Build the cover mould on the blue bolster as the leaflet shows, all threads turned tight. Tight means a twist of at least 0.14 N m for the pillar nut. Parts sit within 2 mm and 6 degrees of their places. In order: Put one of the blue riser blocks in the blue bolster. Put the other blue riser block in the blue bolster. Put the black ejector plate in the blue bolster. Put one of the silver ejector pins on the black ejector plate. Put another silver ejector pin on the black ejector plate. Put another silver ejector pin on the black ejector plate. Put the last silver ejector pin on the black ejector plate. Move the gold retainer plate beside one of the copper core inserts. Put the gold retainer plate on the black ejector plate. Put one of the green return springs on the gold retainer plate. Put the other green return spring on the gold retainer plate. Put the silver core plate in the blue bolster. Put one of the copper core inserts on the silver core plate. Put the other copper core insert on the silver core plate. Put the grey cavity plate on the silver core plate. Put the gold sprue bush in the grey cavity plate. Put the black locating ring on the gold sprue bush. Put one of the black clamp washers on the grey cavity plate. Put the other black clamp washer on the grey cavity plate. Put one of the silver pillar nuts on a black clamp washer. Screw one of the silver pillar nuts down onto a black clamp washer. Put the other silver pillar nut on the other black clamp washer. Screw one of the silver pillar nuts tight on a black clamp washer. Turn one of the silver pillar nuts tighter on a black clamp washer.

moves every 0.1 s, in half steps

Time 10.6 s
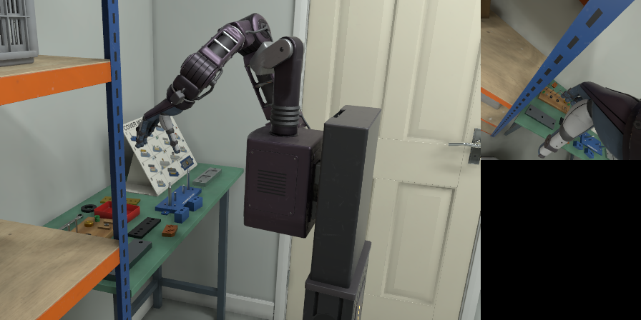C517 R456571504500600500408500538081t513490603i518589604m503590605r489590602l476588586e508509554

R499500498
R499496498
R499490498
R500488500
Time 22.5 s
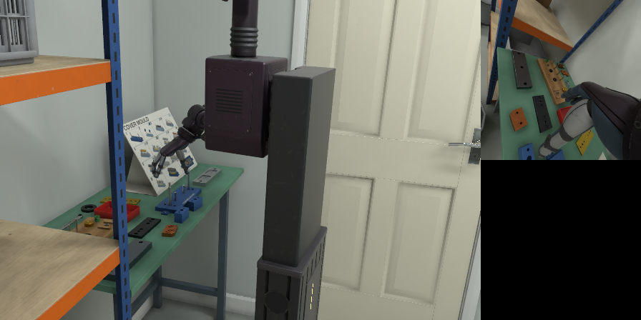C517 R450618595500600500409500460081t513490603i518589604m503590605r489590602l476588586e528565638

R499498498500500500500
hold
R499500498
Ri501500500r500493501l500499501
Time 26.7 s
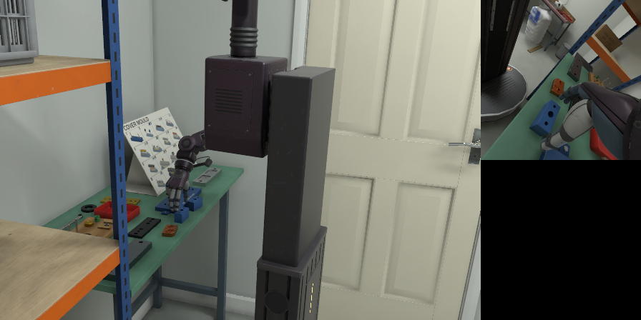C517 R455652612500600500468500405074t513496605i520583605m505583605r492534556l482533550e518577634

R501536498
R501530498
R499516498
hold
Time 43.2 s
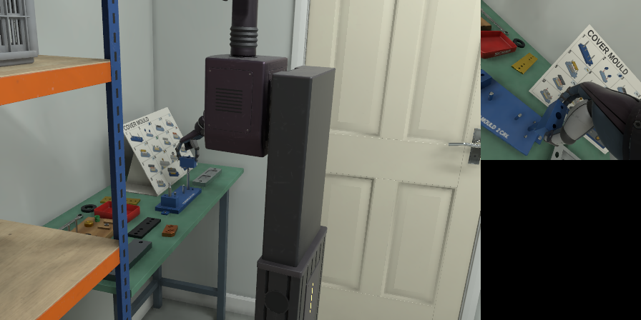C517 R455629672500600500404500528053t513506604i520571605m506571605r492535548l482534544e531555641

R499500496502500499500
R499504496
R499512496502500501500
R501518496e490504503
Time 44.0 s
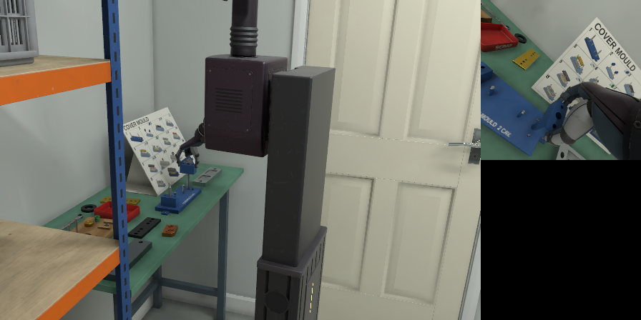C517 R455635672499600501404499528053t513506604i520571605m506571605r492535548l482534544e528558640

R499540496
R499550496
R499552496
R499548496
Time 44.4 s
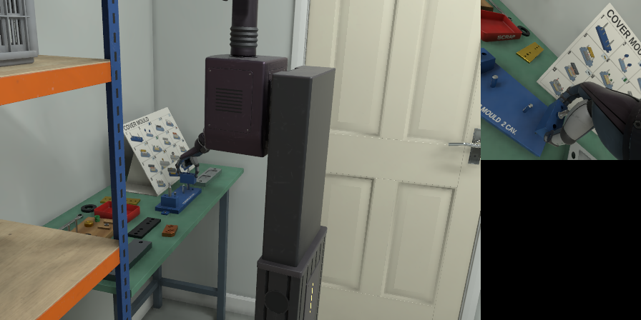C517 R455647672499600501404499528053t512506604i520571605m506571605r492535548l482534544e525565639

R499536498
R501524498
hold
R499500496
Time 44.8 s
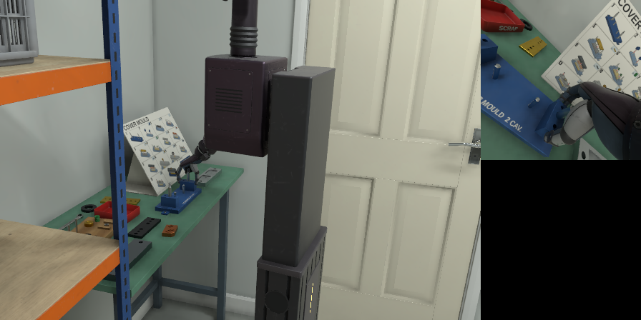C517 R455653672499600501404499528053t512506604i520571605m506571605r492535548l482534544e523570637

hold
hold
Rt501517499i499492500m499491499r500501500l500501499
Rt500506500i500497500m500497500l500501500
R501500498t500499500i500501500m500501500r500499500l500500501
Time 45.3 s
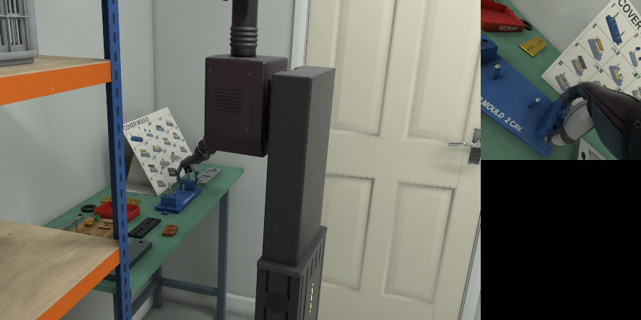C517 R455653672499600501404499528054t512505604i520572605m506572605r492535547l482535543e523570637

Rt500497500i500503500m500503500r500499500l500499501
Rt500495500i500505500m500505500l500499500
R499498496t500492500i500509500m500509500r500500502l501499502
Rt500495500i500506500m500506500r500500504l501499503
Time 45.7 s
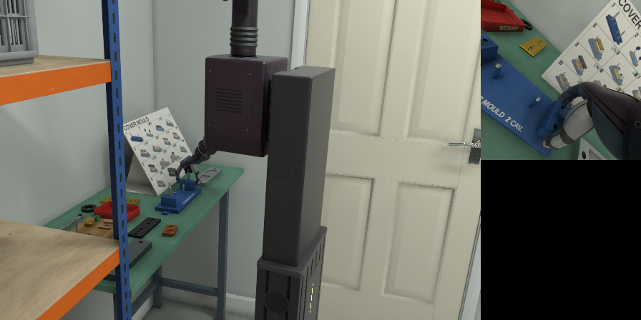C517 R455653672499600501404499528066t512499604i520578605m506578605r492534548l482533544e523570637

Rt500499500r500499504
hold
Rr500500502l500500501
Rr500500502l500500501
Rl500500501
Rr500500502l500500501
R499496498l500500501
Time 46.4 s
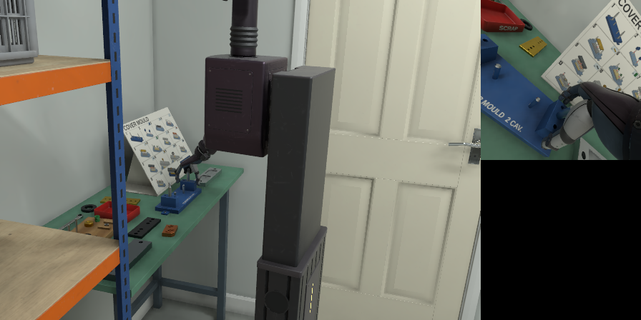C517 R455653672499600501404499528070t512498604i520580605m506580605r492534554l482533548e523570637

R499484498l500500502
R499470496t500504500i500496500m499496500
R497456490t501506501i499497500m499497500
R496450485t500503500i500497500m500497500
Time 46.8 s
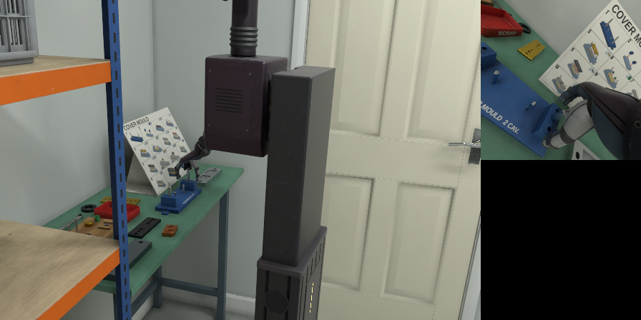C517 R455648672499600501404499528065t512500605i520578605m505578605r492534555l482533550e525565638

R490458465t500507500i500497500m500496499
R482470445t500498500i500499500m500499500
R476486422499500498500t500498500
R469494405
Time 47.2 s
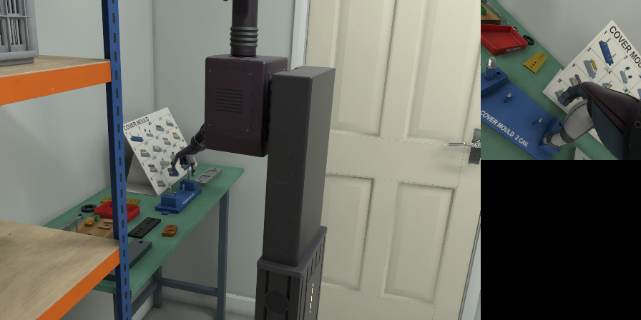C517 R451641661500600501404500527061t512503605i520576605m505576605r492534555l482533550e528560640

R468498401
R468500401498502501500
R468500401
R468500401
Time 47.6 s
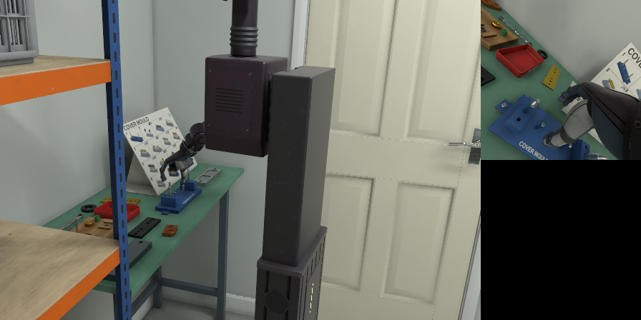C517 R444640640500600501404500528062t512502605i520576605m505576605r492534555l482533550e527567638

R468502401e475542486
R468508401e470546481
R468518403
R468526403
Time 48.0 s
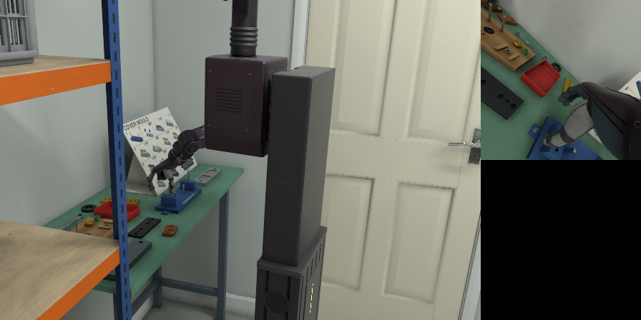C517 R437642618500600501404500529062t512502605i520576605m505576605r492534555l482533550e520578633

R469530405498500501500
R470530407
R473530412
R476528422
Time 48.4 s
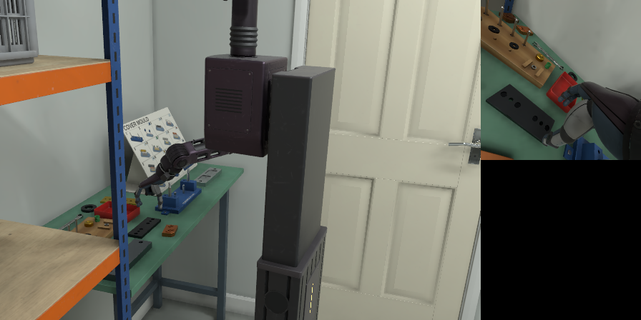C517 R431649598500600500404500529062t512502605i520576605m505576605r492534555l482533550e512592623

R482528445e474532466
R491526467e484520480
R496516485e493510490
hold
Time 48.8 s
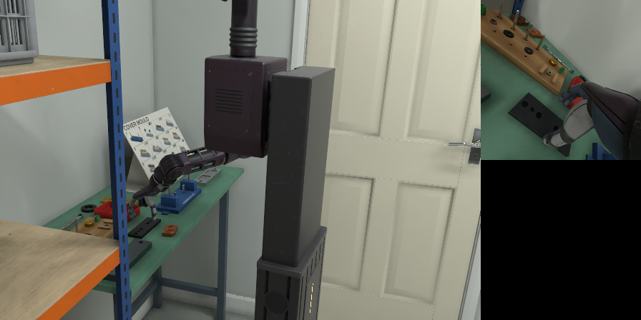C517 R428654590500600500404500529062t512502605i520576605m505576605r492534555l482533550e508597617

hold
hold
R503518497500502500500
R505536496
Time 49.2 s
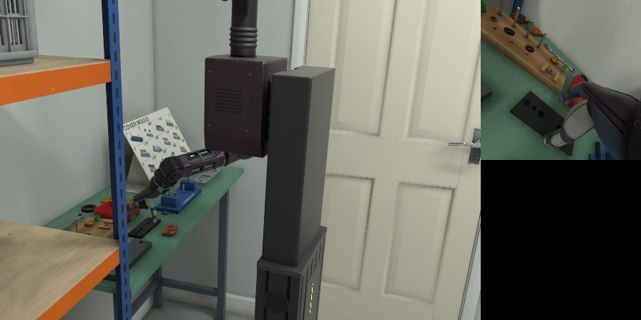C517 R428657590500600500404500529062t512502605i520576605m505576605r492534555l482533550e508598617

R503540497
R502532499
R501518498
hold
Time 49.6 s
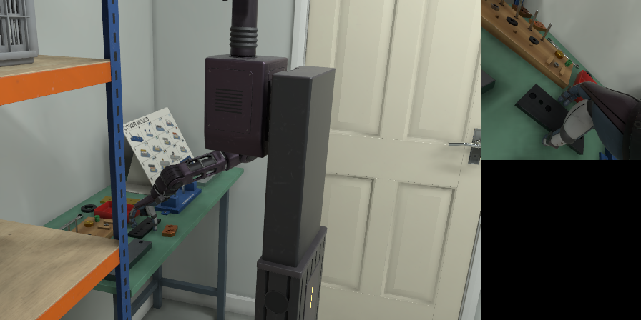C517 R429662590499600500404499529062t512502605i520576605m505576605r492534555l482533550e509600614

hold
Rt500504500i500494500m500494500
Rt500510500i500488500m500488500
Rt500510500i500489500m500488500
R500504500t500510500i500495500m500495500
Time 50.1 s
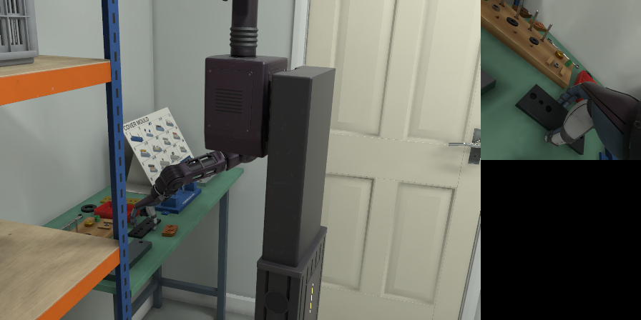C517 R429662590499600500404500529048t512507605i520568606m505568605r492534555l482533550e509600614

Rt500501500i500499500m500499500
Rt501510499i499496499m500496499r499500499l500500499
Rt501518498i499491499m500492498r500500497l501500498
Rt501521498i499490499m500491498
Rt501522497i499488499m500489498r500500498l501500498
Rt501522496i499488498r500500498l501500498
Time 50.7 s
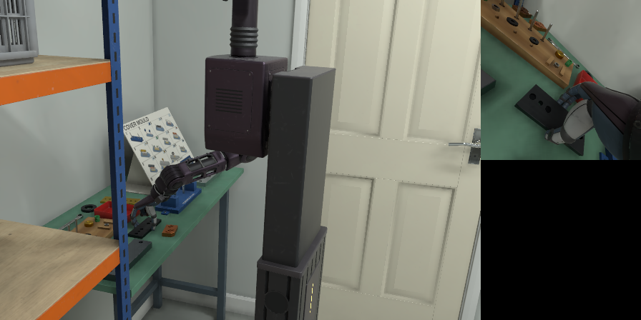C517 R429662590500600500404500529045t512509605i520566606m505566605r492534552l483533547e509600614

Rr500500498l500500498
Rr500500498l500500498
hold
R502502499r500500498l500500498
R502496499
R501486502
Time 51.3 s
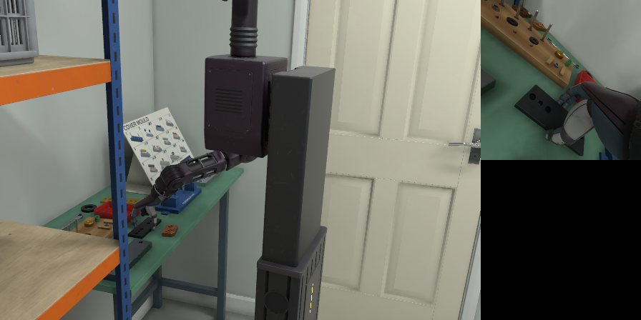C517 R429662590500600500404500529045t512509604i520566605m505566605r492533549l482533544e509600614

R503466512
R507446525r499501499l500501499
R514426542
R519414553e521440559
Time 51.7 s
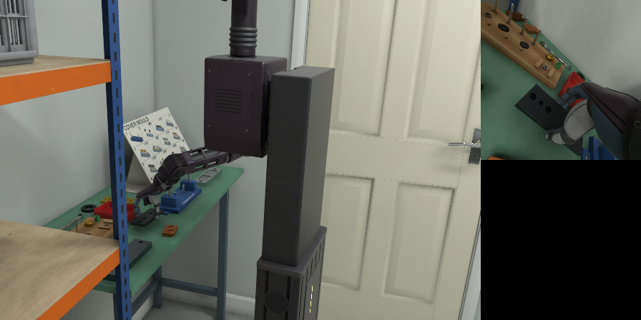C517 R431652596500600500404500530045t512509604i520566605m505566605r492534548l482534543e512594621

R520410557
R519414559m500489497r500501499l500501500
R519426559
R522442562500498500500
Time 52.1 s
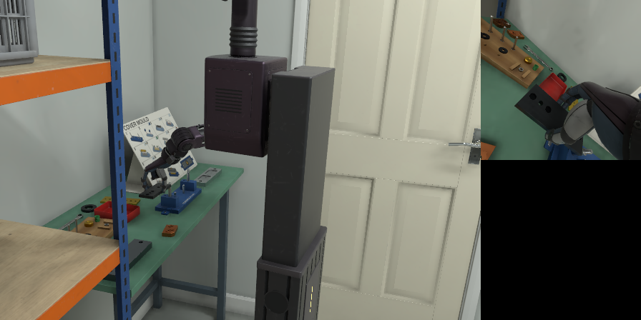C517 R435635609500600500404500529045t512509604i520566605m505566605r491535547l482534543e518580632

R527466575
R531486589
R533494597
R531496595
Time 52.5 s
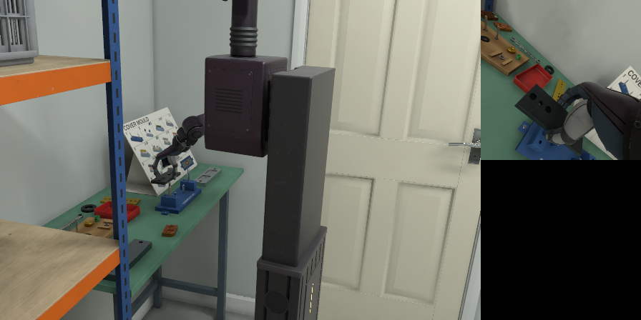C517 R442631628500600499404500529045t512509604i520566605m505566605r491535547l482535543e527566638

R532498593502500499500
R530500585
R523508568
R515524548
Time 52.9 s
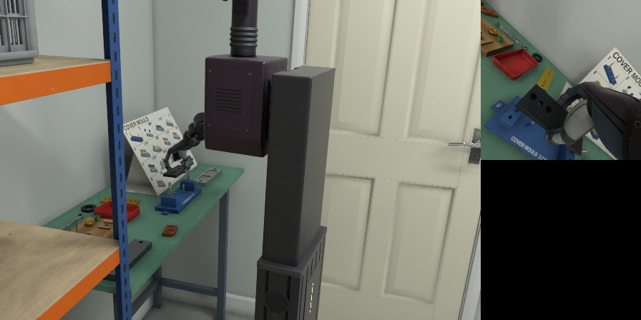C517 R448632647500600500404500528045t512509604i520566605m505566605r491535547l482535543e531559640

R510546526
R506562513
R503558503
R502542499
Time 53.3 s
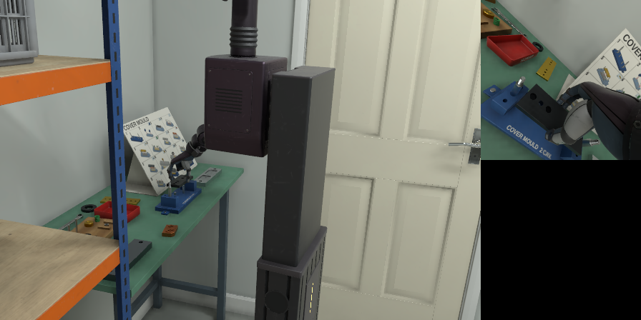C517 R449643651500600500404500529045t512509604i520566605m505566605r491535547l482535543e528565638

R501518498
R501502498
hold
hold
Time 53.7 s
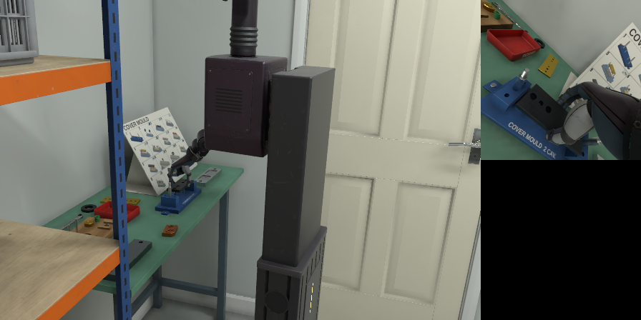C517 R450648652500600500404500529045t512509604i520566605m505566605r491535547l482535543e528567637

R497496497504500499500t503522497m499489497r500501500
R496498495506500500500
R496498495506500500500
R499498496506502498500
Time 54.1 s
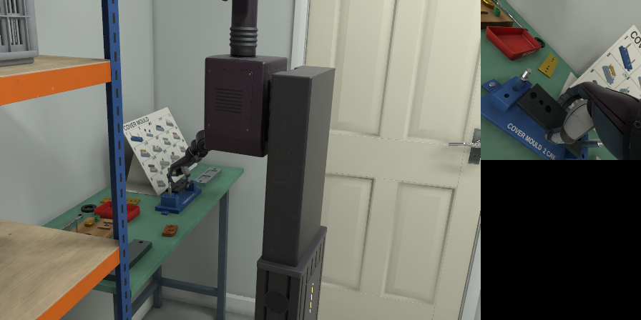C517 R449648651500600504404499529045t514508605i520566605m505566605r492536547l482535543e528568637

R499500496
R499506496502500499500t500523497
R501512498
R501516498
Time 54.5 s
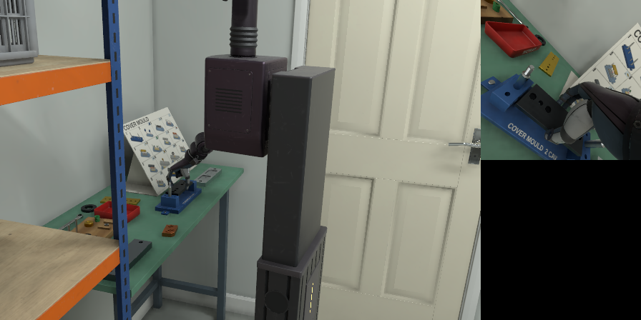C517 R449650651500600505404499529045t513508605i520566605m505566605r492536547l482535543e527570636

R501526498
R501534498
R501528496
R501516496
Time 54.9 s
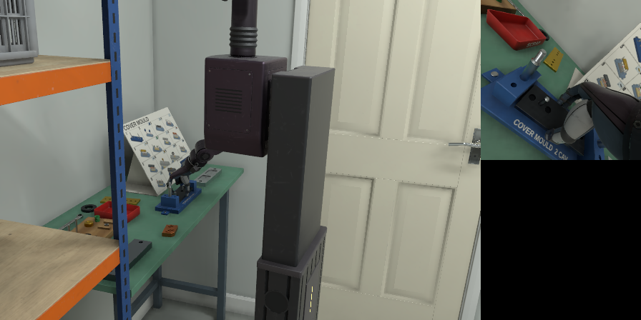C517 R449657651500600505404499529045t512508605i520566605m505566605r492536547l482535543e525575634

R501506498
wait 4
Rt501517498i500492499m500491498
Rt500506500i500497500m500497500
Rt500499500i500501500m500501500
Rt500497500i500503500m500503500
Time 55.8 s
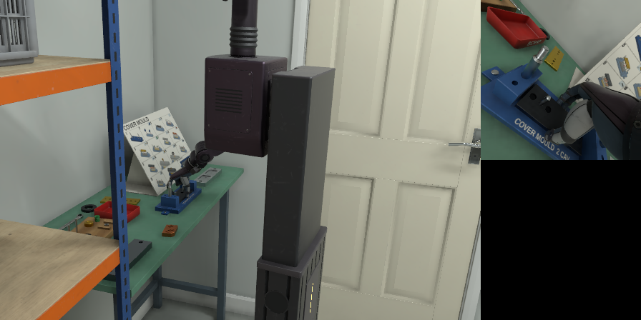C517 R449658651500600505404499529047t512507605i520567606m505567606r492536547l482535543e525576634

Rt500495500i500505500m500505500
R499500498t500492500i500510500m500510500r500500503l500500501
Rt500496500i500508500m500507500r500499503l500499504
Ri500504500r500498506
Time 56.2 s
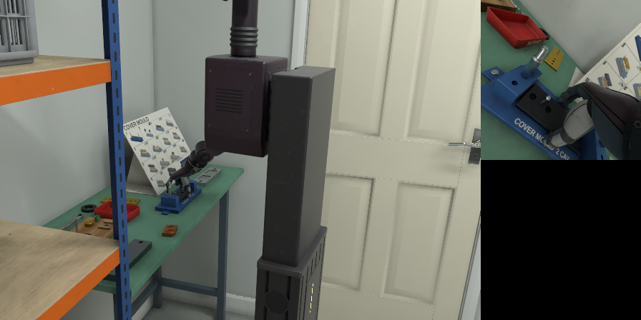C517 R449658651500600505404499529061t512501605i520575606m505575606r492536549l482535544e525576634

Rt501501500
Rr500500503l500500501
Rt500501500r500500502l500500501
Rl500500501
Rl500500501
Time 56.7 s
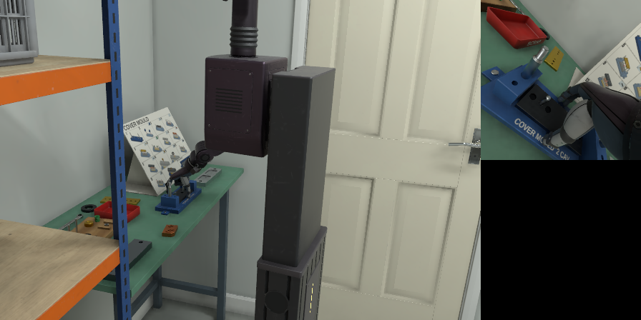C517 R449658651500600505404499529062t512502605i520577606m505577606r492534555l481534548e525576634

R501496498r500500501l501499502
R501484498e502484508
R499474498
R499480498
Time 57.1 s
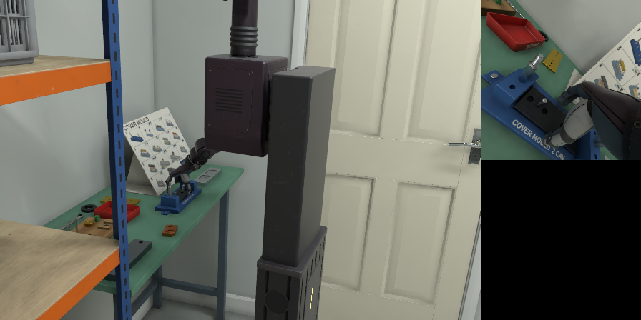C517 R449655651501600505404499529062t512502605i520577606m505577606r492534555l482533550e525573635

hold
hold
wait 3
Rt500499500i499502500m500495499
Rt500495500i497506500m499480492
